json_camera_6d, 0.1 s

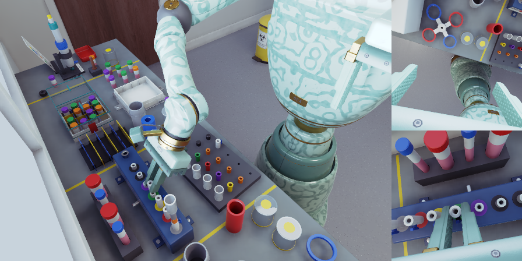R -103 127 645, -40 82 40, -58 -57 58, 14. L 234 -10 335, 4 68 73, -64 -54 55, 110. Base. Camera 657, -4 -68 -73
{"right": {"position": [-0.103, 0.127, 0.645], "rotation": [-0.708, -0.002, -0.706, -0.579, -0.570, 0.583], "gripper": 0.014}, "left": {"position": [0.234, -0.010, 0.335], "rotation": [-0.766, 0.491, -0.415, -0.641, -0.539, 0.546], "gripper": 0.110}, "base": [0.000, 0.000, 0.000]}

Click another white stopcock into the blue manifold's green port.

{"right": {"position": [-0.103, 0.128, 0.645], "rotation": [-0.708, -0.002, -0.706, -0.579, -0.570, 0.583], "gripper": 0.000}, "left": {"position": [0.234, -0.010, 0.335], "rotation": [-0.766, 0.491, -0.415, -0.641, -0.539, 0.546], "gripper": 0.110}, "base": [0.000, 0.000, 0.000]}
